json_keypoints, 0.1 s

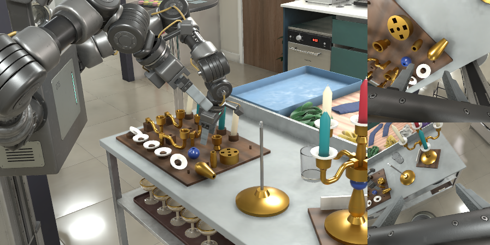R 498 -277 525, 55 30 -78, 39 -92 -8, 110. L 509 290 169, -21 24 -95, -40 -90 -14, 61. Camera 542 -1300 889, -6 92 -39, 100 4 -7
{"right": {"points": [431.6, -312.8, 618.6, 472.2, -217.1, 530.1, 523.0, -336.4, 520.1]}, "left": {"points": [534.3, 260.9, 282.3, 492.6, 253.4, 162.9, 525.2, 327.1, 174.7]}}

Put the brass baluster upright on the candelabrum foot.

{"right": {"points": [431.2, -313.3, 618.4, 471.8, -217.6, 530.0, 522.6, -336.8, 519.9]}, "left": {"points": [529.3, 259.3, 257.2, 479.1, 258.0, 140.9, 523.4, 325.7, 149.4]}}
